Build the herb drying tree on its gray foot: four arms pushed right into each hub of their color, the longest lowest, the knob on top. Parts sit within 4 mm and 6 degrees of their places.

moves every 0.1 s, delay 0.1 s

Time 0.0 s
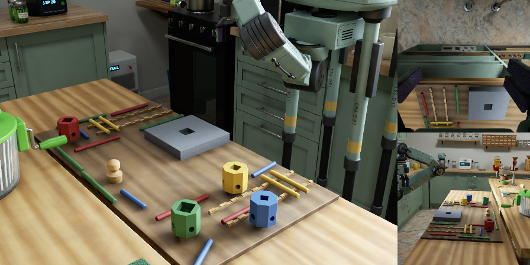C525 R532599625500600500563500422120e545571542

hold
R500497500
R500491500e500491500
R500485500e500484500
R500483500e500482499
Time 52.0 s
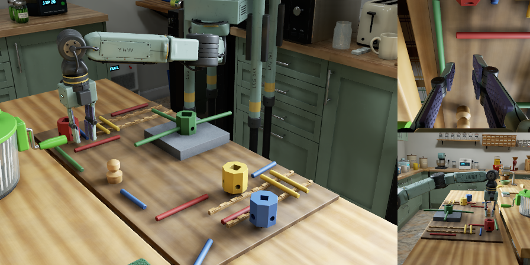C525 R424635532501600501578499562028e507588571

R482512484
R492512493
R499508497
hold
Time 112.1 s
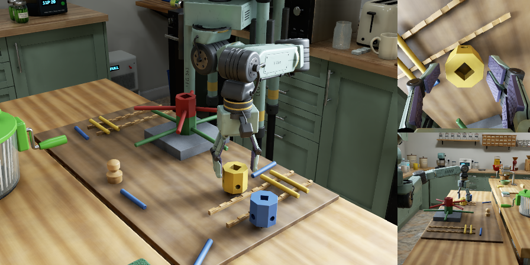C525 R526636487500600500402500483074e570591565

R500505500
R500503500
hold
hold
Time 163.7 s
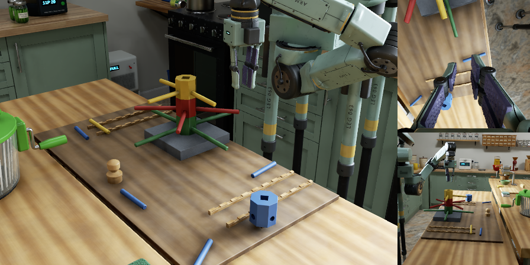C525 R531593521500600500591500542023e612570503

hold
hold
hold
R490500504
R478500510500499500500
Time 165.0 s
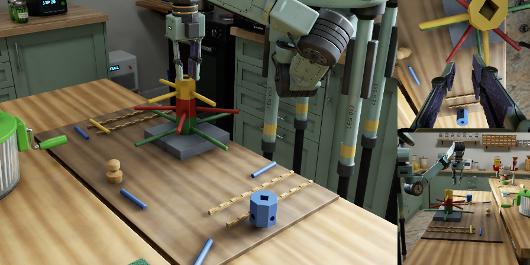C525 R494593538501600500588499548027e570562499

R447516530500496501500e443507511
R450524529500495501503e449508513
R452529528500495501500e448519512
R454532527500496501500e451522513
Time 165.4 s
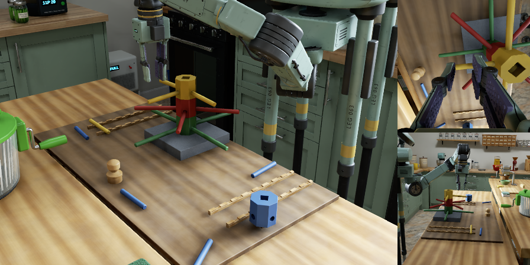C525 R472599550501600500585499553027e545565504

R454535527500496501500
R455535527500496501500
R456535527500496501500
R456536526500496501500
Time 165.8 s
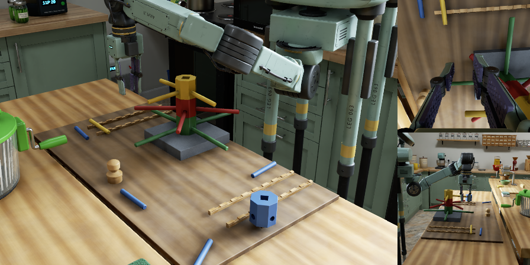C525 R453613562501600500582499558030e525572512

R456537526500497501500
R458537525500497501500
R463535522
R471531517500498502500
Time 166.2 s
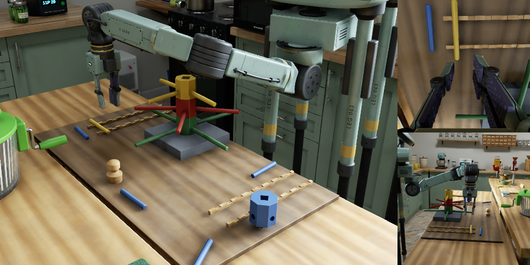C525 R435627573501600500579499562030e509579524

R483524510
R493517503
R498509500
hold
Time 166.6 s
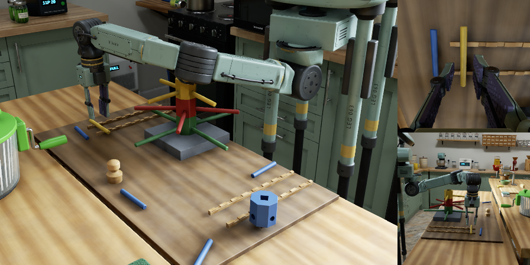C525 R427638578500600500578500563030e503585529

hold
hold
R500507499
R500514499
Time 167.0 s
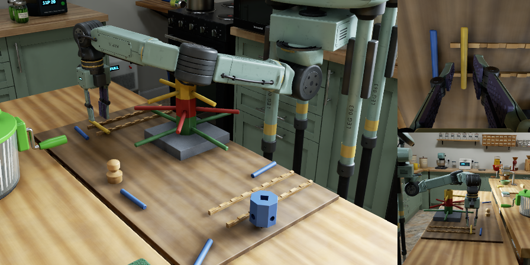C525 R427639578499600500578500563030e503586529

R500517500
R500516500500500500492
R500511500
R500506500
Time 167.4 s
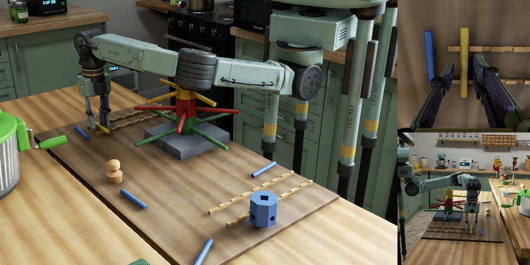C525 R427646577500600500578500563026e503589528

R500502500
hold
R500500500500500500485
hold
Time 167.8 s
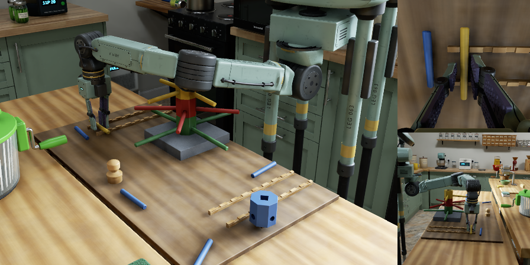C525 R427646577500600500578500563021e503589528

hold
hold
hold
hold
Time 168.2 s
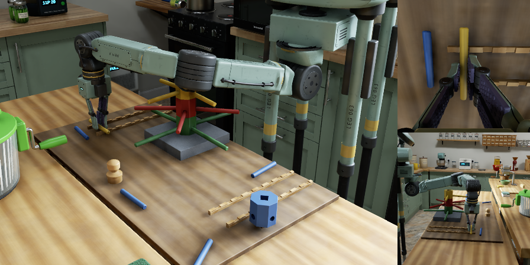C525 R427646577500600500578500563011e503589528

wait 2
R501490500
R505480502500501500500
R518475508500506500500
R533477516500511499500
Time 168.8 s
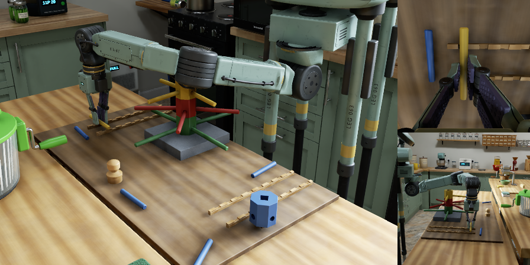C525 R428641578499600500578501562011e503587528

R545479522500517499500
R551479524500523499500
R555479526501527499500
R555480526501529499500
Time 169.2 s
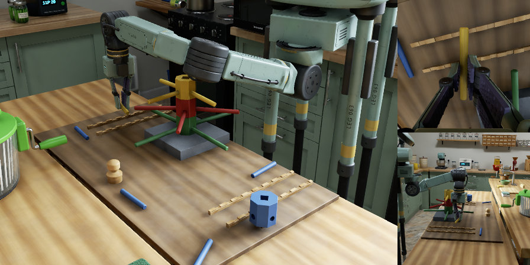C525 R447632587499600500592501539011e509581523

R556482524500532499500
R557482520500533499500
R558480515500534499500
R560479508500534499500
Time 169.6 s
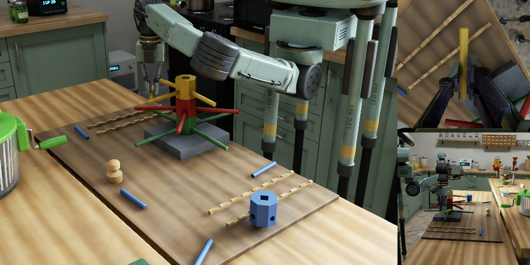C525 R471624596499600500600501494011e514577518

R558479497500533498500e513506484
R556479486500532498500e516511480
R553479474500531498500e526508474
R547481465500528499500e540500470
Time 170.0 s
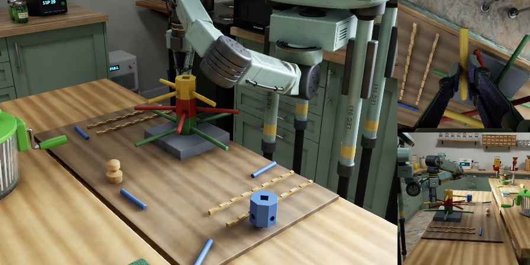C525 R497614591499600500583501445011e524579509

R541485462500523499500e550495470
R537489463499519499500e552495473
R527494472499512498500e542496482
R518498482500507498500e528501488
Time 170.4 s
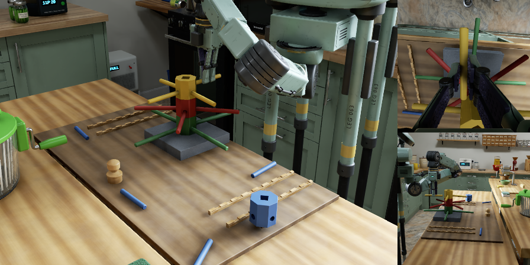C525 R512609577499600500565501424011e544578497

R509501491500504499500
R503502496
hold
hold
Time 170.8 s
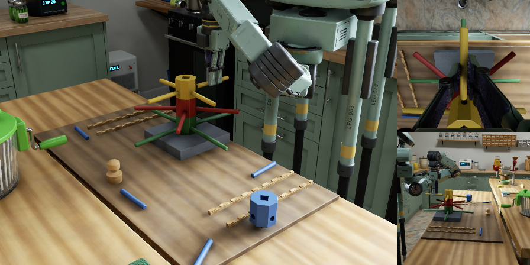C525 R515610575500600500563500422011e547579496

R500500500
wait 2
R499500499
R498500497
R496500496e505497499
R496500497e508493500
R496500497e510491500
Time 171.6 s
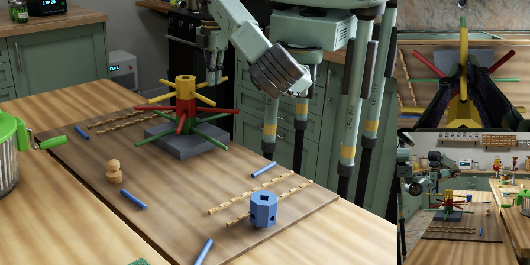C525 R514610574500600500563500422011e548579495

R496500497e509493500
R496500497e506496500
R496500496
R496500496
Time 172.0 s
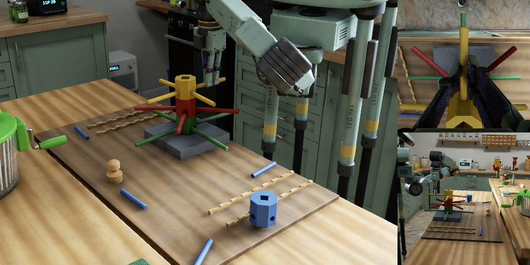C525 R512610572500600501563500422011e552576495

R496500497
R496500497
R496500497
R496500497
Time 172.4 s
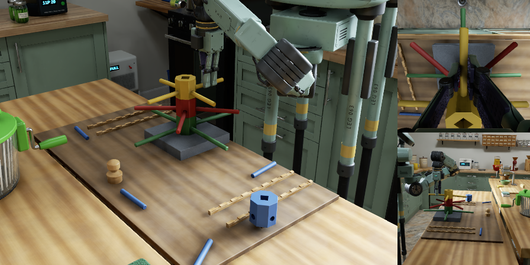C525 R511610571500600500563500422011e551577495

R495500497
R495500496
R496500497
R498500498
